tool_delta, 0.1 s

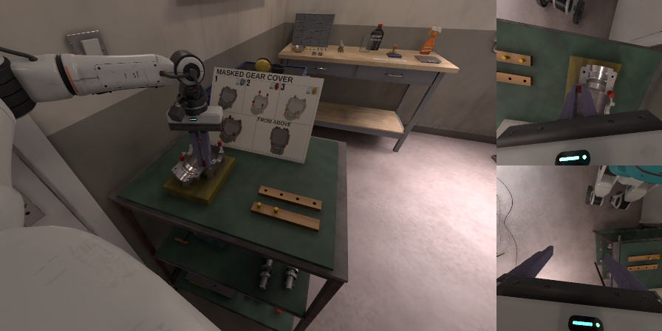R 404 186 41, 0 100 0, -83 0 56, 128. L -130 379 458, 0 100 0, -100 0 4, 11. Base. Head 34 41. Camera 1358, 0 65 76, 100 0 0

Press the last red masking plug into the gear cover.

R500500500 L500500499500500500521 B500500500
